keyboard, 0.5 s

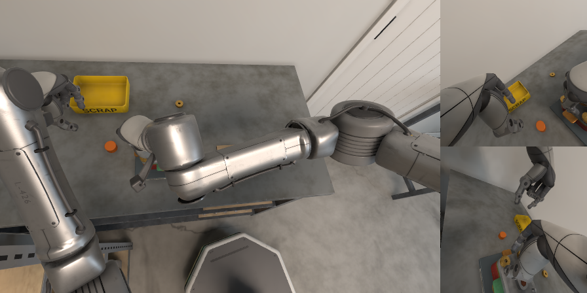R -117 522 203, 0 100 0, -78 0 63, 22, tips 14 24 134, 16 77 136, 7 47 80, -11 43 72. L -255 459 259, 11 99 2, 0 2 -100, 23, tips 14 -23 134, 16 -78 135, 7 -47 80, -11 -44 71. Base. Camera 1506, 14 91 40, 99 -15 0

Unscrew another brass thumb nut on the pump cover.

R> d1 f25
